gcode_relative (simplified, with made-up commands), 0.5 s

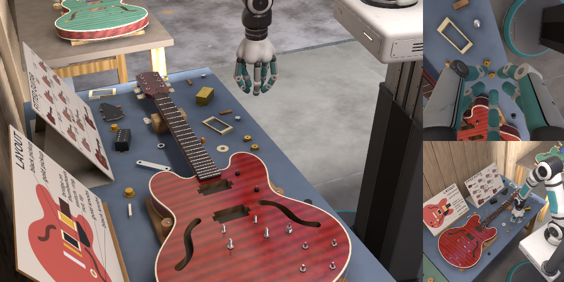R 410 -5 164, -1 -1 -100, -47 88 0, 33, tips 0 -27 147, 22 -7 147, 14 19 147, -14 19 147, -22 -7 147. Base. Camera 691 1169 802, -11 -82 -56, -99 15 -3

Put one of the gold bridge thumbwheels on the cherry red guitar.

G91 G1 X9.9 Y63.1 Z-72.1 A0.0 B0.0 C1.7 S6.2
M100 (thumb) 0.0 10.9 -6.1
M100 (index) -18.4 6.1 -9.6
M100 (middle) -11.5 -15.7 -9.7
M100 (ring) 11.5 -15.7 -9.7
M100 (little) 18.3 6.1 -9.6
